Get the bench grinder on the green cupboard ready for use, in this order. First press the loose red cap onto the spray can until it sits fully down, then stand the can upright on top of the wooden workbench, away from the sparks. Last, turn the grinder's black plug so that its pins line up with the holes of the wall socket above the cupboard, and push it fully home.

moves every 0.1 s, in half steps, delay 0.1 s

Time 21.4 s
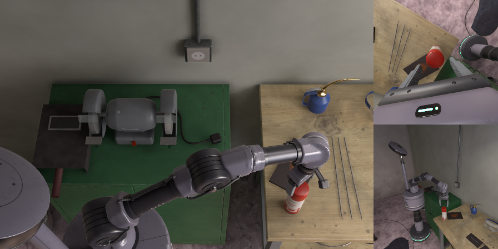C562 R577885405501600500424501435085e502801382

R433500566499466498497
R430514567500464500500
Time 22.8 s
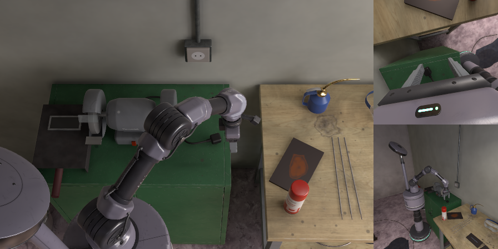C562 R525905455507600500502500400074e476789409

R441544558500472500500
R459550541500480500500
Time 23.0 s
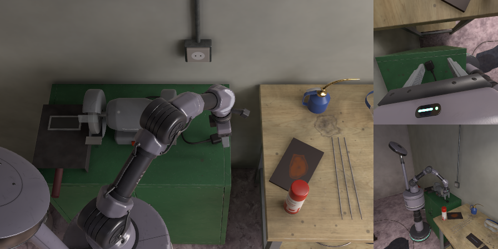C562 R517910462508600501513500401070e473791414

R478552523502488499500
R492540510
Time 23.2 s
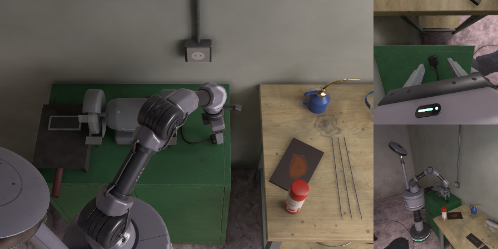C562 R512915467508600501522499402070e472794418

R499524503
R500512500
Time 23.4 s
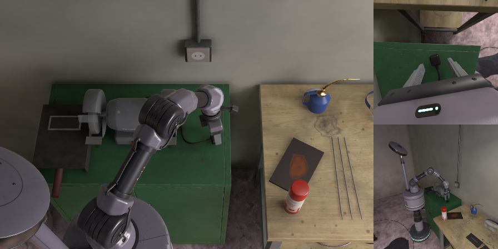C562 R511920468509600502524500403070e472797420

R500506500
hold
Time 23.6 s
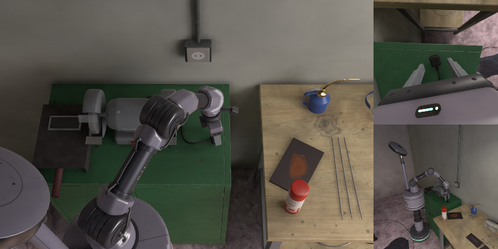C562 R511922468509600502524500403070e472798421

hold
hold
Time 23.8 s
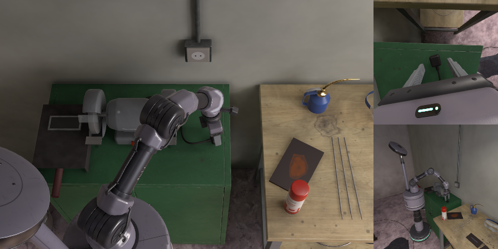C562 R511922468508600502524500403070e472798421

hold
R501510502500498500497
R503524501500498500491
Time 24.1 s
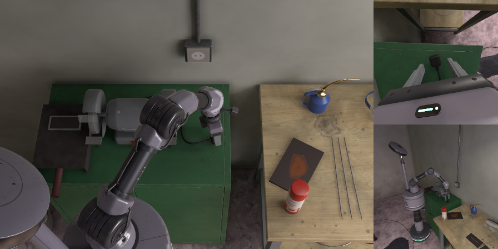C562 R511922468509600502524500403070e472798421

R503538501499496503500
R503544501499496503488
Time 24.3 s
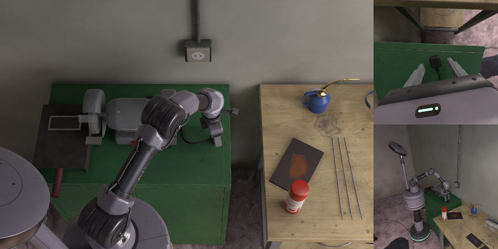C562 R511925468508600502525500403070e473800421

R503538501500496500500
R501528502
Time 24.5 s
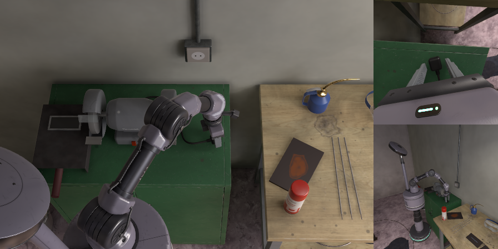C562 R512930469507600501526500404058e474804423

R500514500
R500504500
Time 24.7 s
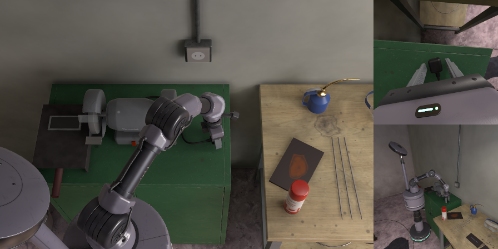C562 R512933469507600502527500404058e475806424

hold
R500500500500500500460
R500500500500500500460
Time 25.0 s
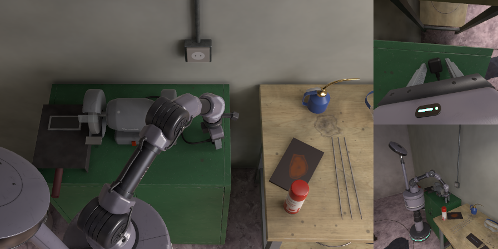C562 R512933469507600502527500404058e475806424

R500500500500500500460
hold
hold
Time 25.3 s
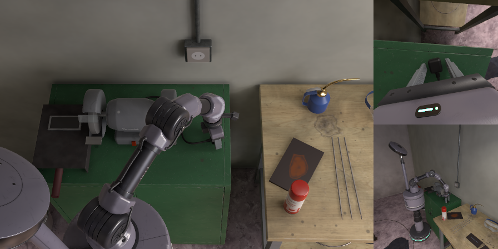C562 R512933469507600502527500404052e475806424

R500500500500500500460
hold
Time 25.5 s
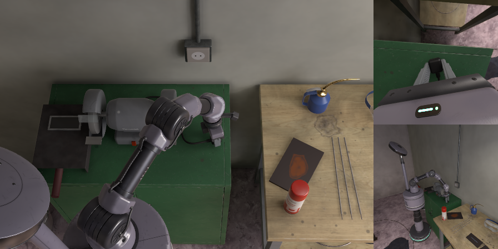C562 R512933469507600502527500404035e475806424

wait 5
R501490502
R501476502
R500458500
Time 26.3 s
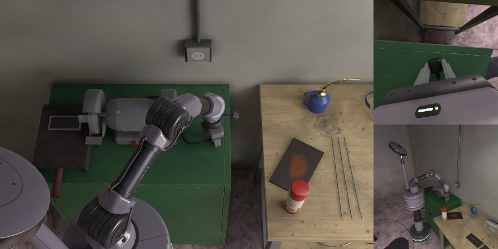C562 R512932469507600502527500404035e475806424

R499444498
R499452498
